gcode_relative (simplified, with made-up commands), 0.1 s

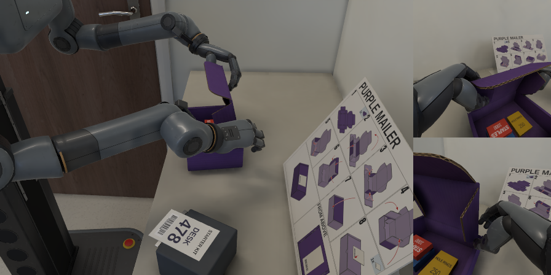R 544 -56 869, 18 57 -80, 96 8 27, 36, tips 17 21 123, 26 73 125, 6 73 125, -15 74 121. L 519 119 934, 9 -62 -78, -97 11 -20, 13, tips 16 -32 124, 25 -63 124, 6 -60 125, -13 -57 121. Base. Camera 445 -754 1394, 2 81 -59, 100 -4 -2

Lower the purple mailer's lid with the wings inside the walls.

T1 G91 G1 X0.0 Y0.0 Z0.0 A0.0 B0.0 C0.0 S42.8
T2 G91 G1 X-5.7 Y0.4 Z-3.5 A0.1 B-1.7 C0.1 S14.8
T2 M100 (middle) 0.0 -1.2 1.2
T2 M100 (ring) 0.1 -1.8 0.3
